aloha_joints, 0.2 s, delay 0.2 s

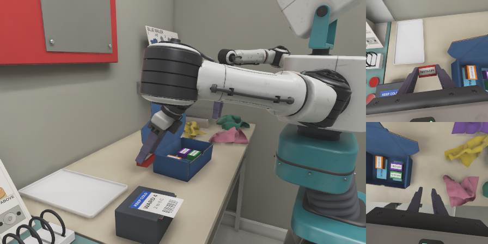R joints 113 47 -103 110 -79 85 -122, 447 -198 174, 10 1 -99, 6 -100 -1, 30. L joints 106 55 -109 125 -115 77 -93, 491 247 126, 48 11 -87, 23 -97 0, 58. Torso joints 378. Base. Camera 33 784 429, 50 -83 -27, -85 -52 3
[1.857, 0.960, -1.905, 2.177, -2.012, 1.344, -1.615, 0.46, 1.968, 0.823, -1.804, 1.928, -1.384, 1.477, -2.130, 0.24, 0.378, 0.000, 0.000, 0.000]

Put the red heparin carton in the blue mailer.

[1.839, 0.655, -1.862, 2.225, -1.990, 1.383, -1.431, 0.40, 1.970, 0.823, -1.803, 1.928, -1.383, 1.479, -2.130, 0.24, 0.377, 0.000, 0.000, 0.000]
